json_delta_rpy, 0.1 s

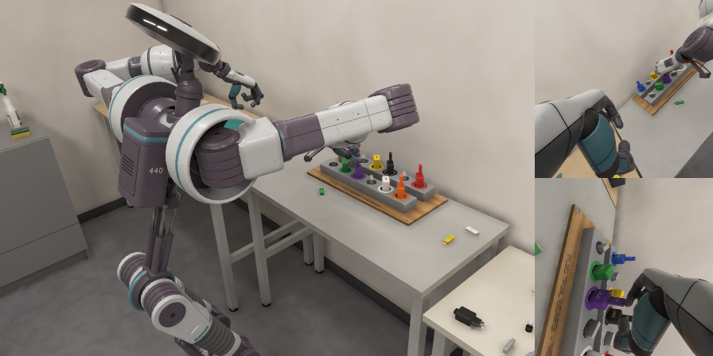R 766 3 148, 52 -56 -64, 73 68 0, 14, tips 24 33 133, 26 81 133, 9 54 93. L 532 395 327, 0 1 -100, -97 26 0, 15, tips 24 -33 133, 26 -82 135, 9 -55 92. Base. Camera -432 -1093 1008, 49 72 -50, 79 -61 -9

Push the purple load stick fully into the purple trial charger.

{"right": {"position": {"x": 0.0, "y": 0.7, "z": -1.0}}, "left": {"grip": 0.13}}
